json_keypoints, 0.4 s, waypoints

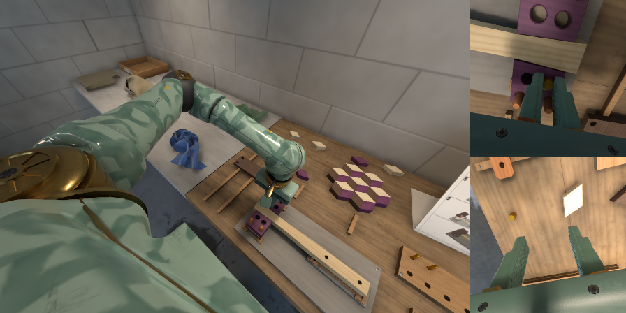R 372 -416 147, 0 0 -100, 100 0 0, 48. L 399 149 65, 2 1 -100, 2 100 1, 13. Base. Camera 120 54 553, 52 46 -72, 67 -75 0
{"right": {"points": [371.8, -415.4, 266.9, 337.7, -415.8, 147.0, 405.6, -415.9, 146.9]}, "left": {"points": [396.8, 148.2, 185.3, 399.0, 165.6, 65.5, 398.5, 133.1, 65.2]}, "base": [0.0, 0.0, 0.000]}

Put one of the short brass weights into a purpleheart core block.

{"right": {"points": [371.9, -415.4, 266.8, 337.8, -415.9, 146.9, 405.7, -415.9, 146.8]}, "left": {"points": [397.2, 147.7, 184.8, 399.5, 171.6, 65.1, 398.7, 126.1, 64.6]}}
